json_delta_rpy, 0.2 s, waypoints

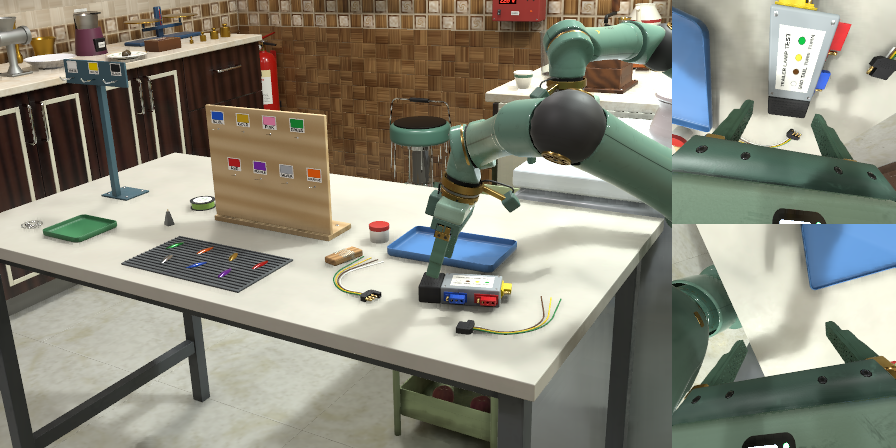R 496 22 180, 0 1 -100, 100 8 0, 110. L 582 316 66, 25 8 -97, -29 96 0, 82. Camera -107 1434 606, 60 -73 -34, -78 -62 -5

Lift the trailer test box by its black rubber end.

{"right": {"position": {"x": -0.2, "y": 0.2, "z": 0.2}}, "left": {"position": {"x": 5.0, "y": 6.7, "z": -42.0}, "rotation": {"roll": 0.0, "pitch": 0.0, "yaw": 3.5}}}
